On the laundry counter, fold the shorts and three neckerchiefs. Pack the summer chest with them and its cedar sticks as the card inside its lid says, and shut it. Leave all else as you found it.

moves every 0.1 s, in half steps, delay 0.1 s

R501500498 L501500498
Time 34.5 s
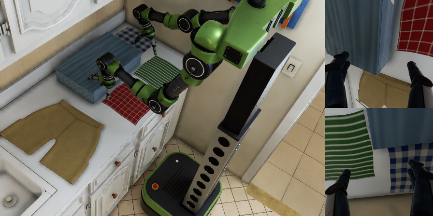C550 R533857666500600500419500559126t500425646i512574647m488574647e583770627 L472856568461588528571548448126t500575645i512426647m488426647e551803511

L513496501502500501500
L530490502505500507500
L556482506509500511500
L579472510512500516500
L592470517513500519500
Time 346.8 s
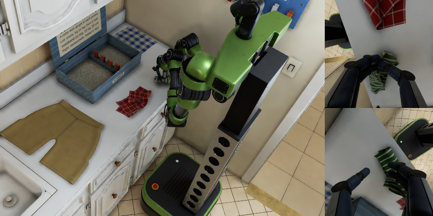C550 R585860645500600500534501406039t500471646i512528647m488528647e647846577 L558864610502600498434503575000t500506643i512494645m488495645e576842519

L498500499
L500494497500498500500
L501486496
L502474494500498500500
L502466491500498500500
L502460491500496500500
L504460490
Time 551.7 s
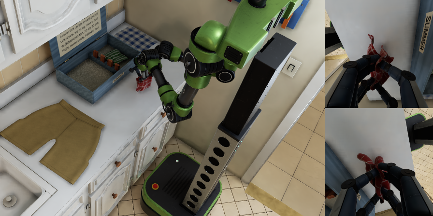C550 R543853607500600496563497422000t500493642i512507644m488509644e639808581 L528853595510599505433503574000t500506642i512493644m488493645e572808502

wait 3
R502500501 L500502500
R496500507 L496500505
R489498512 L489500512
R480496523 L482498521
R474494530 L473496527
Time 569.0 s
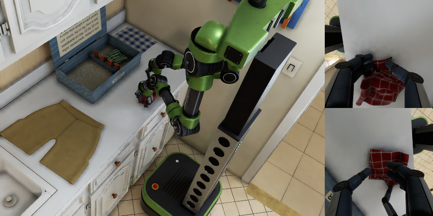C550 R547867603500600496569497428033t500474645i512525647m488525647e644808580 L536880571502600499417502556022t500520644i512480646m488481646e581808484

Lt500494499i500504499
L505506494i500503500m500503500
L505506494t500497500i500503500
Li500503500m500503500
L505508497t500497500
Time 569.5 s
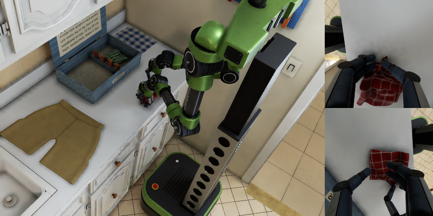C550 R547867603500600496569497428033t500474645i512525647m488525647e644808580 L537881571502600499417502556011t500514643i512485645m488486645e581808483

L505508497i500502500m500503500
L507508495t500497500i500502500
Li500502500m500502500
L505508494t500497500i500502500m500502500
L505508494i500502500m500502500
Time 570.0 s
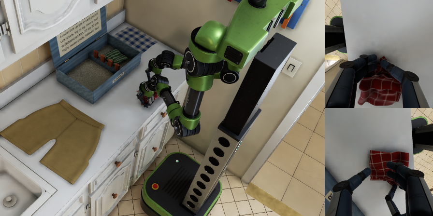C550 R547867603500600496569497428033t500474645i512525647m488525647e644808580 L538881571502600499417502556006t500511643i512488645m488490645e581808482

L507508492i500502500
Lt500498500i500502500m500502500
L507508495t500498500i500502500
Lt500498500
Lt500498500i500502500m500501500
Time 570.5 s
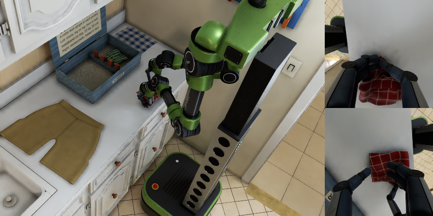C550 R547867603500600496569497428033t500474645i512525647m488525647e644808580 L538881570502600499417502556000t500509643i512491645m488492645e581808482

L503508497t500498500m500501500
hold
Lt500498500i500501500m500502500
Li500501500
Lt500498500
Li500501500m500502500
R497504497 Lt500492497i500506498m500507498
R497506495 Lt500486492i500512495m500512494
R494510489 L501504498t500485491i500513494m500513494
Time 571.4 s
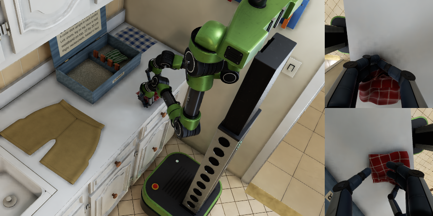C550 R546867602500600496569497428033t500474645i512525647m488525647e644808580 L539881570502600499417503556000t500503641i512495644m488496644e582808482

R489514485500498500500 L500500500t500487493m500512495
R487516481 L498496499
R487518481 L497492497
R489518479500498500500 L495488493m500511495
R489518479 L492484491t500488493i500510495
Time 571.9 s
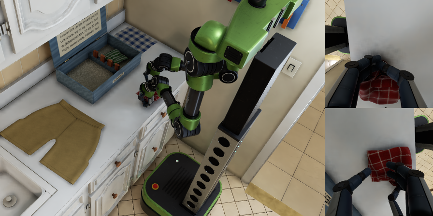C550 R544870599500600496570497429033t500474645i512525647m488525647e642808580 L538880569502600498417503556000t500502641i512497643m488497644e582808481

R487518478501498498500 L491482489
R486518480 L489482488
R487518481 L491482489t500505505i500497504m500499503
R492512488500498500500 L494488492498502499500i500498504
Lt500503504i500500503m500501502
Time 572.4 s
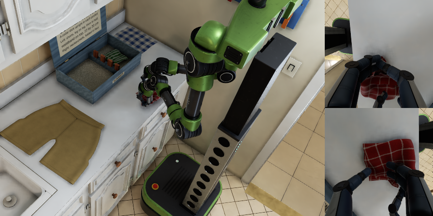C550 R541873595501600497571497430033t500474645i512525647m488525647e639808581 L536876567503600498417503556000t500505644i512495646m488496646e583808480

Lt500497499i500503499m500504498
Lt500492496i500508496m500507496
Lt500498499i500503499m500502499
hold
Lt500499500
R501502498 L503500497501500498500t500499500i500501499m500501499
R501504496i500501500m500501500 L504496495502498494500t500501500i500500499m500499499
R501506490500498500500 L505494494502498489500t500508501i500492500m500492500
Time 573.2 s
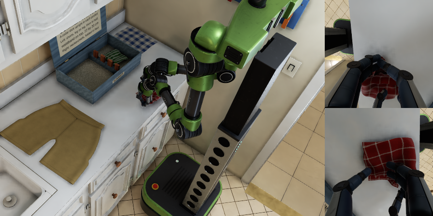C550 R541874595501600497571497430033t500474645i512525647m488525647e639808581 L536875567504600499417504556000t500505645i512496646m488496646e583808479

R501508487t500499500 L507492492503496484500t500504500i500497500m500497500
R501508487499498502500 L508492494503496481500t500510501i500490501m500490501
R501508487499498502500i500501500m500501500 L508492494504494480500t500502500i500498500m500497500
R502508486499498502500t500499500 L505496494504496480500t500509500i500491500m500490500
R500508484t500499500i500501500m500501500 L503498497504496480500t500501500i500498500m500498500
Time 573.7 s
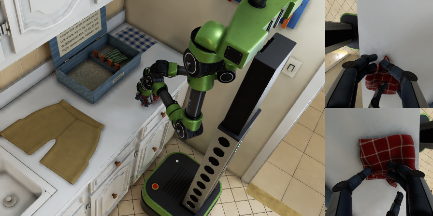C550 R541875592500600496573497431035t500473645i512526647m488526647e639808580 L538873565518598502417514554008t500514645i512488647m488488646e584808480

R500508484499498502500 L501502498503496481500t500509500i500491500m500491500
R499508486499496502500 L502504501505496483500t500502500i500498500m500498500
R501508487 L505512504503496487500t500508500i500492500m500492500
R501506490 L506520508501498493500t500505500
L506522508
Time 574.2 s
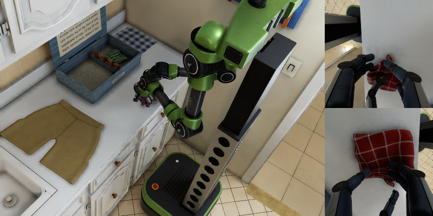C550 R540876589500600495574497433036t500472646i512526647m488526647e639808580 L539875566529596505417522552026t500522646i512479647m488479646e584808482

hold
R501502498
hold
hold
R501506498 L501504498
R500508500 L501506498
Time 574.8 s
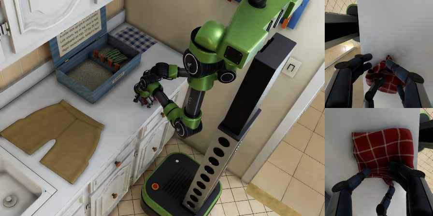C550 R541877588500600495574497433036t500472646i512526647m488526647e639808580 L539876567529596505417523552030t500524646i512477647m488477647e583808483

R500512500 L502512501
R500514500 L502514501
R503514500 L502514501
R503512500 L502510501
hold
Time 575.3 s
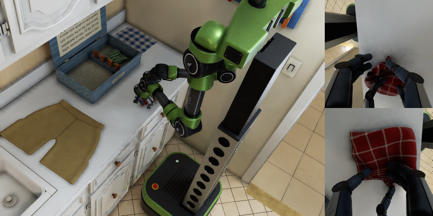C550 R540879588500600495574497433036t500472646i512526647m488526647e639808580 L539879567529596504417523552030t500524646i512477647m488477647e583808483

hold
R500502500
L501502498
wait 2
L501504498
L503506500
L503508500
hold
L504508498
hold
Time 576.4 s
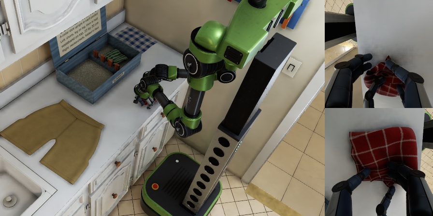C550 R540879588500600495574497433036t500472646i512526647m488526647e639808580 L539879567528596505417522552029t500523645i512477647m488477647e583808483

L504506498
Lt500502501
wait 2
Lt500502501
R501504498
R501506498
R500508500
Lt500503501
R500506500
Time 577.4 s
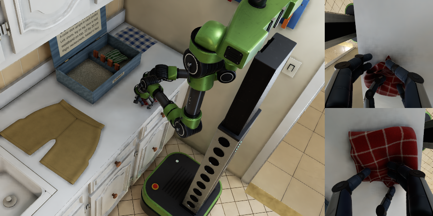C550 R540880589499600496574497433036t500473645i512526647m488526647e638808580 L539879567528596505417522552030t500524645i512477647m488477647e583808483

Rt500502500i500498500m500498500
Rt500505499i500495499m500496499
Rt500508498i500493498m500494498
Rm500494499
Rt500506499i500495499m500495499 L501506498
R503504500 Lt500503501
Rm500498500
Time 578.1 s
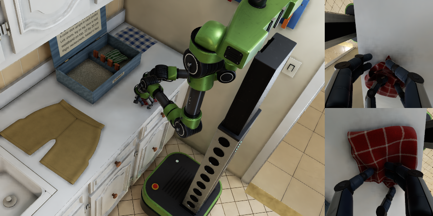C550 R540880588500600495574497433021t500481643i512519645m488520645e638808580 L539879567528596505417522552030t500524645i512477647m488477647e583808483

Rt500500501i500499501
R501506498t500499501i500500501m500500501
Rt500498501
Lt500504501
Rt500498501
R500506500i500501500
Rt500497501m500501500
R500504500t500499501i500500501m500500501
Rt500502500i500497500m500497500
R500506500t500504499i500495499m500495499
Rt500504499
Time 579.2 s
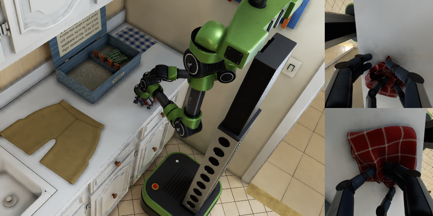C550 R540880588500600495574497433017t500483644i512517646m488517646e638808580 L539879567529596505417522552030t500524645i512477647m488477647e583808483

Rt500504499i500495499m500496499
Rm500497499
Rt500503500
Ri500498500m500498500
Rt500502500m500498500
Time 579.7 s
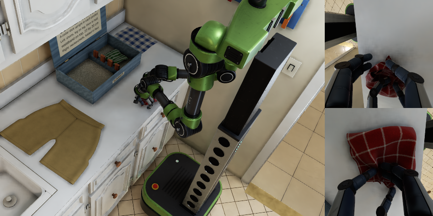C550 R540880588500600495574497433008t500487643i512513645m488513645e638808580 L539879567529596505417522552030t500524645i512477647m488477647e583808483

Rt500502500i500498500m500498500
R501506498t500502500i500498500m500498500
Rt500502500i500498500m500498500 Lt500504502
Rt500502500i500498500m500498500
Rt500502500i500498500m500498500
Rt500502500i500498500m500498500
Rt500502500i500498500m500498500 Lt500505501
Rt500502500i500497500m500498500 L503506500
hold
Rt500502499m500498499
Rt500503499i500497499m500498499 Lt500504500
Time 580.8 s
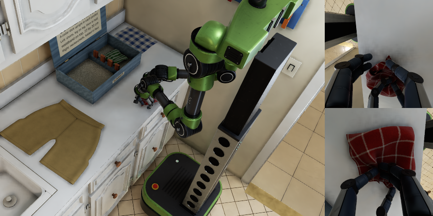C550 R540880588500600495574497433001t500491643i512509645m488509645e638808580 L539879567529596505417522552030t500524646i512477647m488477647e583808483

hold
R502504501m500498500
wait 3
Rt500507497i500494498m500494498 L501506498
R500502500t500514493i500488495m500488495
R500500500t500516491i500487494m500486493
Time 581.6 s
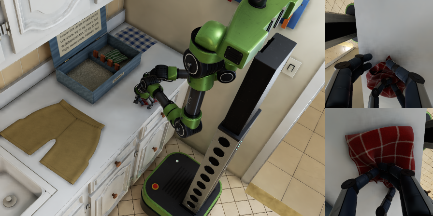C550 R541880588500600495574497433000t500493642i512506644m488507645e638808580 L539879567529596505417522552031t500525645i512477647m488477647e583808483

R500496500m500487494 Lt500503501
R502492501t500515492
R505488504
R509484508
R512480511
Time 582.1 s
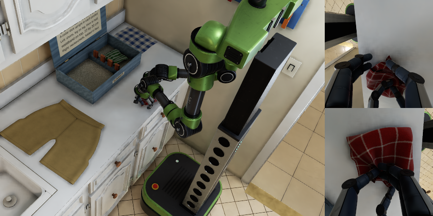C550 R541879589500600495574497433000t500494642i512506644m488506644e639808580 L539879567529596505417522552030t500524645i512477647m488477647e583808483

R514476512 Lt500503502
R514474512
R512474511502498501500
R512474511
R514476512 L503508500
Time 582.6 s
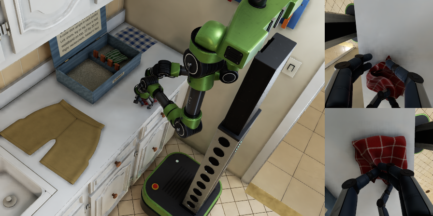C550 R544873591499600496574498433000t500494642i512506644m488506644e643808580 L539879567529596505417522552030t500524646i512477647m488477647e583808483

R514476512
R509480511
R508484507 L501506498t500504500
R505492504
hold
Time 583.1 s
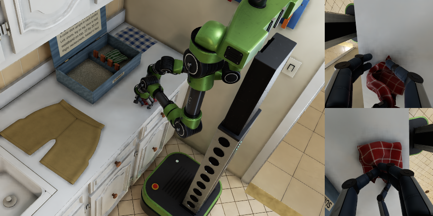C550 R546868593499600496574498433000t500494642i512506644m488506644e646808580 L539879567529596505417522552030t500524646i512477647m488477647e583808483

hold
L501506498t500503501
hold
hold
hold
L503508500
hold
L501506498
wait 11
Lt500503502
hold
L503508500
L503508500
L503506500t500504501
hold
hold
Lt500504500
hold
hold
L501506498
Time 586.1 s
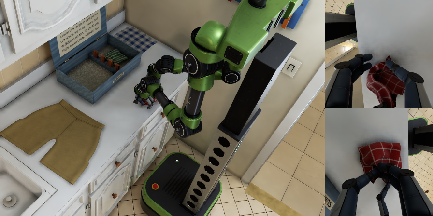C550 R546868594499600496574498433000t500494642i512506644m488506644e645808580 L539879567529596505417522552030t500524645i512477647m488477647e583808483

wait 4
L503508500
hold
L501506498
hold
hold
hold
Lt500503502
hold
hold
L503508500
hold
L503506500t500504501
hold
hold
hold
Lt500504500
hold
hold
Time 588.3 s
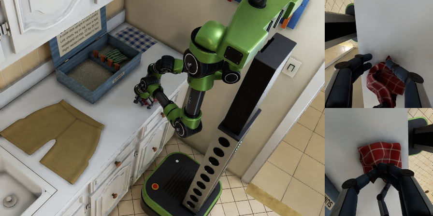C550 R546867594499600496574498433000t500494642i512506644m488506644e645808580 L539879567529596505417522552030t500524645i512477647m488477647e583808483

hold
L501506498
R503502500 L501504498t500504501i500499500
R506502502500502500500 L500494497
R510502506 L498482496t500506501i500498500m500498500
R516500512500504500500 L498468496t500504501
R522500517500506500500 L497460497t500499500
R527500518500508500500 L499466502500504503500
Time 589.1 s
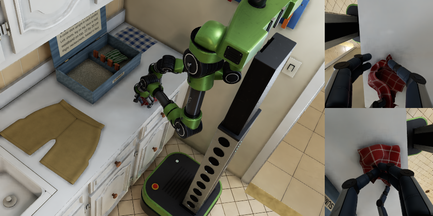C550 R548867596499600496573498432000t500494642i512506644m488506644e648808580 L539874566529596505417523552037t500529646i512475647m488475647e583808483

R527500518500508500500 L496476507499508507500i500499500m500499500
R527502518501508498500 L493486520499510513500t500499499
R525500520501508498500 L488490532501512514500m500499500
R525500520500508500500 L485492545501512514500
R527500518500508500500 L482494551500512516500t500501500i500499500m500499500
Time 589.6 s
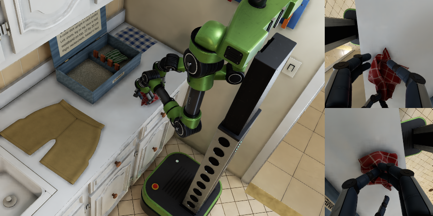C550 R554867600499600496569498427000t500494642i512506644m488506644e652808579 L536870571521598503420516558035t500527645i512474647m488474647e581808485

R527502518500508500500 L484496555500512516500
R527500518500508500500 L487496555501512517500m500499500
R524500515 L492498552502512515500
R519502511500504500500 L499500547502512515500
L507502541501510511500
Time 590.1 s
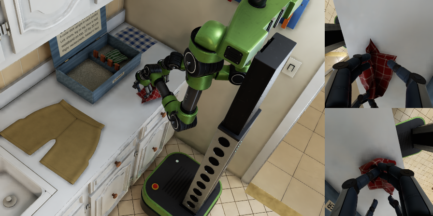C550 R559867604499600496565498424000t500494642i512506644m488506644e656808578 L533869583510600502424506565037t500528645i512474647m488473647e577808492

L515508534501506508500
L521518534
L522530530
L520532526
L517528520
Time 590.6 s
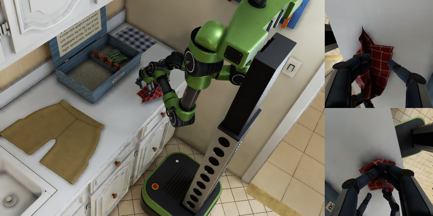C550 R560867604499600496565498424000t500494642i512506644m488506644e656807578 L537873590506600501426504567037t500528645i512474647m488473647e576808497

L511518512
hold
hold
hold
L501502498
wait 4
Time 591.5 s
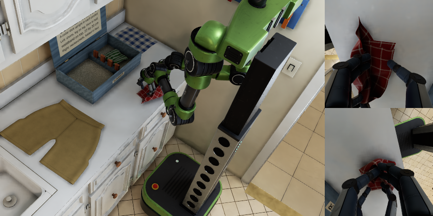C550 R559867604499600496565498424000t500495642i512506644m488506644e656807578 L538875592506600502426503567037t500528645i512474647m488473647e576808498

hold
hold
hold
hold
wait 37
R504500498 L498504499
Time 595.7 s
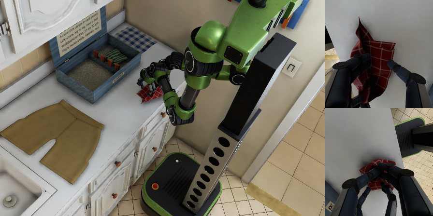C550 R559867604499600496565498424000t500495642i512506644m488506645e656807578 L538875592506600502426504567037t500528645i512474647m488473647e576808498

R508500497 L496508499t500499500m500501500
R512498495 L494512498
R517498493 L494516498
R518498492 L496518499
R518498492 L498520499
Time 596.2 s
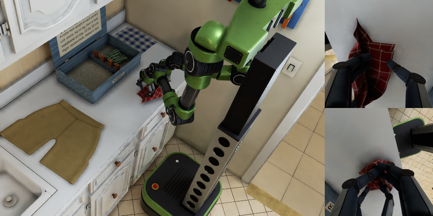C550 R562866603499600496565498424000t500495642i512506644m488506645e659807578 L537877592506600501426504567036t500527645i512474647m488474647e575808499

R515498492 L500518500
R512500495 L501514498
L500508500
hold
hold
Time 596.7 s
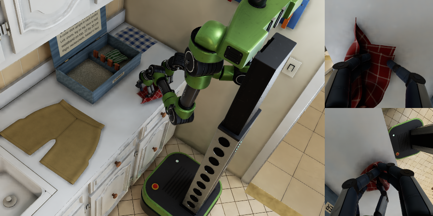C550 R564866602499600496565498424000t500495642i512506644m488506645e661807578 L537880592506600502426503567036t500527645i512474647m488474647e575808499

Lt500501500i500501500
L501504498
L501506498
Ri500487494 L501508498
L501510498
R501502498
L501508498t500499501i500503500m500502500
Lt500498500i500503499m500503499
Lt500494499i500506499m500505499
Lt500493498i500507498m500506498
Lm500505499
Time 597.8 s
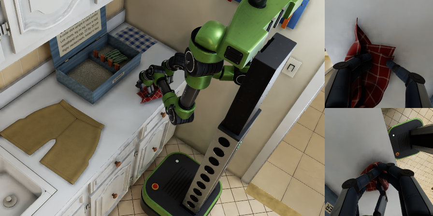C550 R564866602499600496565498424000t500495642i512506644m488506645e661807578 L537880592506600502426503567029t500523645i512477646m488477646e575808499

Lt500495499i500505499m500504499
Lm500503500
L501506498t500497500i500503500
Lt500499501
Lt500501501i500500501
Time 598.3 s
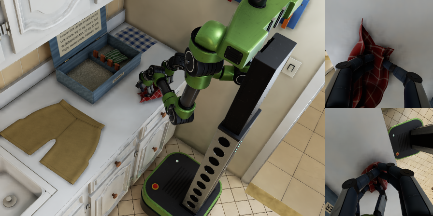C550 R564866602499600496565498424000t500495642i512506644m488506645e661807577 L537880592506600502426503567017t500517644i512483645m488483645e575808499

L501508498t500502501m500500501
Lm500499501
hold
L501508498t500503501i500499501
Lt500502502m500500501
Lt500501501
L501506498t500498500i500501500m500503499
Lt500496499i500504500m500506499
L501508498
Lt500496499m500504499
Li500503500m500503499
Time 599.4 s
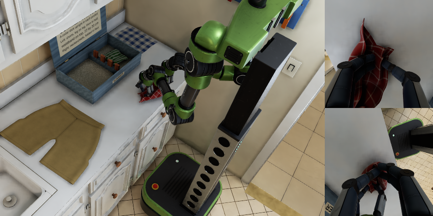C550 R564866602499600496565498424000t500495642i512506644m488506645e661807577 L537880592506600502426503567011t500514643i512485645m488487646e575808500

Lt500497500i500503500
hold
L501508498t500498500m500502500
Lt500498500i500502500m500503500
Li500503500
Lm500503499
Lt500498500i500503500
Li500503500m500503499
L500506497
Lt500497499i500504499
hold
L501508498m500503499
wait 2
Lt500496499i500505499m500504499
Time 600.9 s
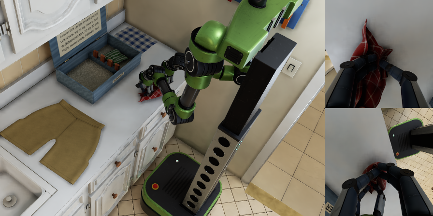C550 R564866602499600496565498424000t500495642i512506644m488506645e661807577 L537880592506600502426503567003t500509643i512488645m488490645e575808500

L501506498t500489495i500511497m500510497
L501502498t500484491i500515494m500514494
L500500497t500484492i500515494m500514494
L501494496t500485492i500514494
L502488494
L505480491
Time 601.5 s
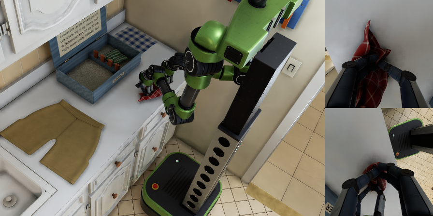C550 R564866602499600496565498424000t500495642i512506644m488506645e661807578 L537879592506600502426504567000t500506642i512492644m488493645e575808499

L505476488502502501500m500513494
L505474486
L506474484502500501500
L506474484502496501500
L506476481500492500500
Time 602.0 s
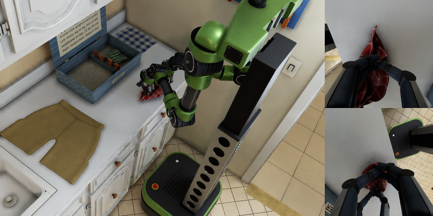C550 R564866602499600496565498424000t500495642i512506644m488506645e661807578 L538873589505600503426502567000t500505642i512492644m488493645e577808495

L504478480500490500500
L504480477500488500500
L504480477500488500500
L504480474500488500500
L504482474500488500500
